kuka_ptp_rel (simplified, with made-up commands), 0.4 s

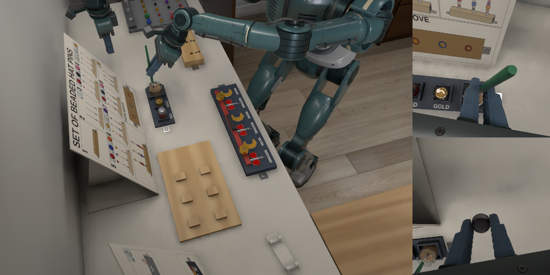R joints 109 46 -104 60 -79 95 -143, 565 -391 118, 1 0 -100, -40 -91 0, 24. L joints 102 -12 -98 65 -101 58 -132, 540 -212 103, 49 -36 -80, -58 -81 0, 7. Torso joints 248. Base. Camera 1025 535 843, -43 -45 -78, -70 72 -3

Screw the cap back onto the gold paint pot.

R: GRIP(17.7)
L: PTP_REL {A1 1.36, A2 0.88, A3 0.86, A4 1.58, A5 0.67, A6 1.12, A7 0.38}
L: GRIP(0.5)
